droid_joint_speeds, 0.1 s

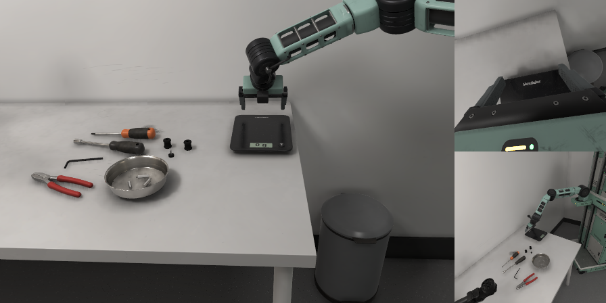R joints 2 85 60 60 77 -76 109, 911 38 54, 38 -40 -84, -72 -70 1, 110. Torso joints 661. Camera 145 819 532, 67 -55 -51, -65 -76 -4

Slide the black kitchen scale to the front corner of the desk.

[-0.03, 0.14, -0.04, -0.29, -0.02, 0.13, -0.17, 0.00, 0.000]
